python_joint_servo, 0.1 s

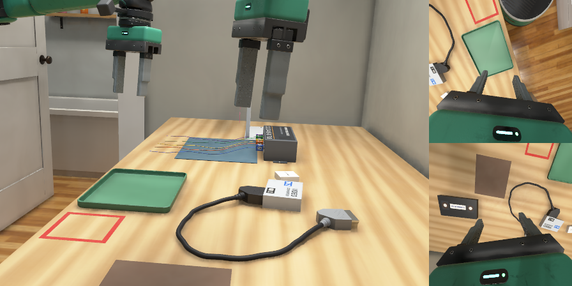R joints 111 48 -107 85 -73 93 -127, 638 -338 229, -8 3 -100, 32 95 0, 82. L joints 95 23 -87 78 100 -97 77, 655 86 200, -10 -4 -99, -36 93 0, 58. Torso joints 575. Camera 318 -734 297, 54 81 -23, 84 -55 3
right.servo_j([1.942, 0.846, -1.861, 1.484, -1.266, 1.628, -2.212])
right.gripper.move(0.082)
left.servo_j([1.667, 0.398, -1.523, 1.358, 1.745, -1.696, 1.348])
left.gripper.move(0.058)
torso.move(0.575)

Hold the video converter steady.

right.servo_j([1.886, 0.710, -1.891, 1.322, -1.206, 1.570, -2.035])
left.servo_j([1.641, 0.318, -1.513, 1.237, 1.773, -1.669, 1.528])
